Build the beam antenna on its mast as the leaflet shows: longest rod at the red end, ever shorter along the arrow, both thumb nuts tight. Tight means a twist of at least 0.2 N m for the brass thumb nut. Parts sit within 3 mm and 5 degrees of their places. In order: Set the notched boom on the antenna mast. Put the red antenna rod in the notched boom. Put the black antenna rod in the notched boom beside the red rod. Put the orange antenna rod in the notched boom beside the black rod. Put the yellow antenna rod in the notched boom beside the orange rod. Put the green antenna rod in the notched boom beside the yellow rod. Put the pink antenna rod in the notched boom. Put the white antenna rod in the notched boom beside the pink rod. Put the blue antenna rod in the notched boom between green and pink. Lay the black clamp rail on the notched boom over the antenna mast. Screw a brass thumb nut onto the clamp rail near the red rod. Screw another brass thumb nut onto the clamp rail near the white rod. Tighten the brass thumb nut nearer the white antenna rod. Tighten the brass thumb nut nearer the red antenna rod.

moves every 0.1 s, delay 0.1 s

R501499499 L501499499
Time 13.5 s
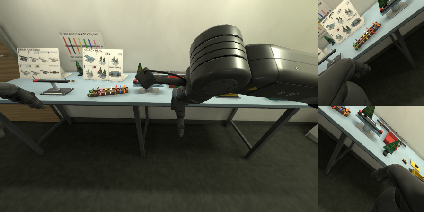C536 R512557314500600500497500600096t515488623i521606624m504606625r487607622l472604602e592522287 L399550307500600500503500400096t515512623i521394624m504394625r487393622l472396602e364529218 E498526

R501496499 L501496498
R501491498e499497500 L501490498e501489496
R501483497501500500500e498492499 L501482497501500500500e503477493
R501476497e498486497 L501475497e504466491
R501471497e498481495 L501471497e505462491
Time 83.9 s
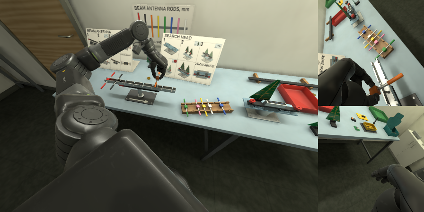C552 R634570191500600501592500539096t515488623i521606624m504606625r487607622l472604602e563526119 L490587372485599504403485516005t515467625i516440626m506455563r490458556l478458551e411554339 E545550

L440500514500503503500
L442500513500503503500
L443500513500503503500e482482479
L447500512500503503500
L453500511
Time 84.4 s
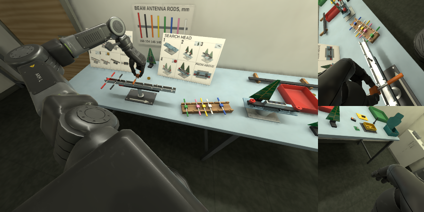C552 R634570191500600501592500539096t515488623i521606624m504606625r487607622l472604602e563526119 L462587378481598505404481521005t515467625i516440626m506455563r490458556l478458551e399541328 E545550

L459502509500502502500
L466507508500502502500
L476515505
L485520504
L493520502500500501500
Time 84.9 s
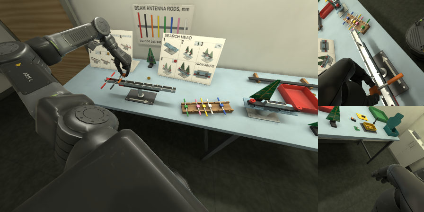C552 R634570191500600501592500539096t515488623i521606624m504606625r487607622l472604602e563526119 L443590382479598505405478524005t515467625i516440626m506455563r490458556l478458551e396538323 E545550

L498515501500500501500
L501508500
hold
hold
hold
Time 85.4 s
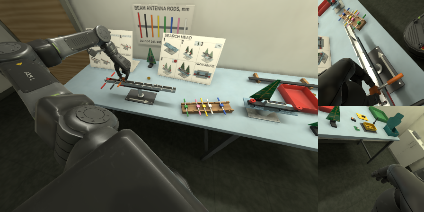C552 R634570191500600501592500539096t515488623i521606624m504606625r487607622l472604602e563526119 L441596383478597505406478524005t515467625i516440626m506455563r490458556l478458551e396537322 E545550

L502499501
L503499501501498500500
L504501501
L503503500
L502505500
L501506500
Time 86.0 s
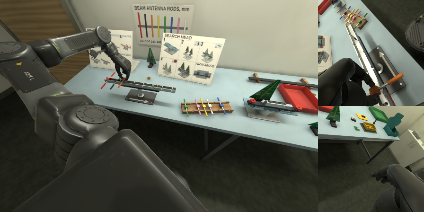C552 R634570191500600501592500539096t515488623i521606624m504606625r487607622l472604602e563526119 L442597383478597506405477522005t515467625i516440626m506455563r490458556l478458551e395537322 E545550

L501506501
L501506501
L501506500
L501506500
L501506500t503485495i502514495r499499499
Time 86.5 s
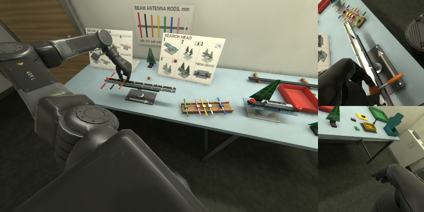C552 R634570191500600501592500539096t515488623i521606624m504606625r487607622l472604602e563526119 L442600383478597506405477522005t515467625i516440626m506455563r490458556l478458551e396538322 E545550

L501505501
L501503500
hold
hold
hold
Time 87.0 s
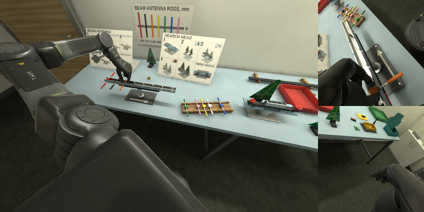C552 R634570191500600501592500539096t515488623i521606624m504606625r487607622l472604602e563526119 L442602383478597506405477522005t516467625i516440626m506455563r490457556l478458551e396538322 E545550

Lt501493498i501507498
Lt500501500i500499500
hold
L502498501t500501500i500499500
L503490500t501502500i500498500
L506481500t500503500i499497500
L511469498500499500500t500505500i499495500m500501504r500501502l500501501
L518464496t499503500i499497500r500502506l501503503
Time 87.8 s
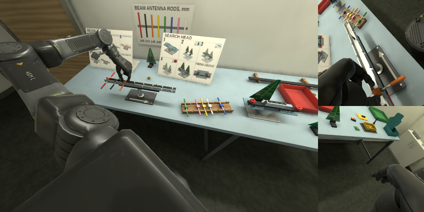C552 R634570191500600501592500539096t515488623i521606624m504606625r487607622l472604602e563526119 L443598383478597506405477522011t516471625i516435626m506455563r490457556l478458551e396537322 E545550

L529467493500499499500i500499499m500502505r500501504l500501504
L540475490500498498500m500500506r500501507l501501503
L550486487499497497500m500500505
L555494486499497497500m500499504r500501505l501502503
L559499485499497497500r500500502
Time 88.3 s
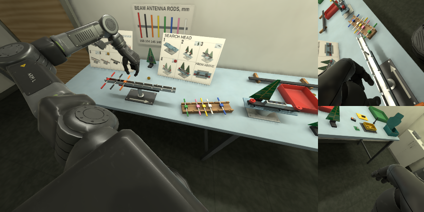C552 R634570191500600501592500538096t515488623i521606624m504606625r487607622l472604602e563526119 L459586378481598505404480519013t515474625i515433625m506457572r490460564l479460555e397539325 E545550

L560500484500496497500m500500502l501501503
L561500484500496496500
L561500484500496496500m500500501
L562500484499497496500l500499501
L561500484499497496500
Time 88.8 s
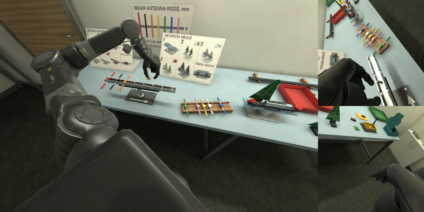C552 R634570191500600501592500539096t515488623i521606624m504606625r487607622l472604602e563526119 L487586370485599503402485513014t515474625i515433625m506457574r490460566l479462559e406549335 E545550

L560499484500497496500
L560500483500496497500
L560500484500496497500e545519521
L561500484499496496500e547516519
L561499484500496496500e548513516
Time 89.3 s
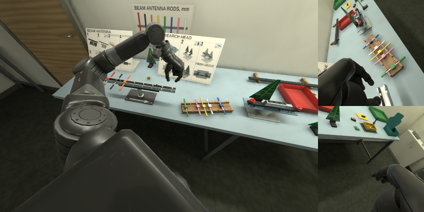C552 R634570191500600501592500539096t515488623i521606624m504606625r487607622l472604602e563526119 L515586362490600502401490508014t515474625i515433625m506457574r490460566l479461559e425561346 E545550

L561500484500497496500
L560502484500497496500
L559508484499497496500
L556516485500496496500
L552525486500496497500
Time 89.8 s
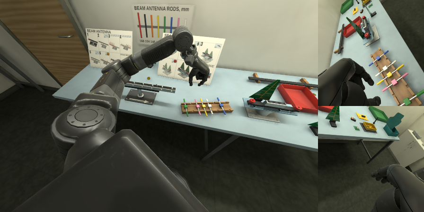C552 R634570191500600501592500538096t515488623i521606624m504606625r487607622l472604602e562526119 L544588354496600500400496503014t515474625i515433625m506457574r490460566l479461559e448568352 E545550

L543535489500497497500
L533542491
L521545495500499498500
L512543497
L505537500
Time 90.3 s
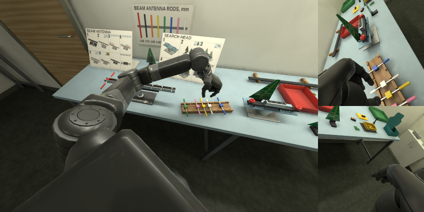C552 R634570191500600501592500539096t515488623i521606624m504606625r487607622l472604602e562526119 L561605349499600500400499499014t515474625i515433625m506457574r490460566l479461559e462577350 E545550

L502532500
L501525500
L500520500
L500511501
hold
